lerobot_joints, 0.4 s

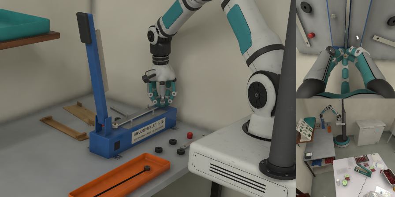R joints 20 38 92 -6 52 31, 595 -217 891, -6 -7 -100, 68 -73 1, 12, tips 0 -14 146, 13 -4 147, 8 11 146, -10 11 146, -13 -5 146. Torso joints 650. Base. Camera -454 1107 1498, 61 -72 -33, -75 -66 5
{"j1.pos": 20.1, "j2.pos": 37.9, "j3.pos": 91.9, "j4.pos": -5.9, "j5.pos": 52.1, "j6.pos": 30.8, "grip.pos": 8, "thumb_x.pos": 0.0, "thumb_y.pos": -14.3, "thumb_z.pos": 146.1, "index_x.pos": 13.3, "index_y.pos": -3.8, "index_z.pos": 146.8, "middle_x.pos": 7.8, "middle_y.pos": 11.0, "middle_z.pos": 145.8, "ring_x.pos": -9.7, "ring_y.pos": 10.8, "ring_z.pos": 146.4, "little_x.pos": -13.4, "little_y.pos": -4.8, "little_z.pos": 145.6, "t1.pos": 649.7, "forward.pos": 0.0, "left.pos": 0.0, "turn_left.pos": 0.0}

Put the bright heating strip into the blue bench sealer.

{"j1.pos": 21.3, "j2.pos": 37.9, "j3.pos": 92.7, "j4.pos": -2.8, "j5.pos": 50.3, "j6.pos": 28.6, "grip.pos": 0, "thumb_x.pos": -1.0, "thumb_y.pos": -2.2, "thumb_z.pos": 139.0, "index_x.pos": -2.7, "index_y.pos": 3.2, "index_z.pos": 136.8, "middle_x.pos": -0.2, "middle_y.pos": -3.0, "middle_z.pos": 136.8, "ring_x.pos": 1.4, "ring_y.pos": -5.1, "ring_z.pos": 135.4, "little_x.pos": 4.5, "little_y.pos": 1.3, "little_z.pos": 134.6, "t1.pos": 649.7, "forward.pos": 0.0, "left.pos": 0.0, "turn_left.pos": 0.0}
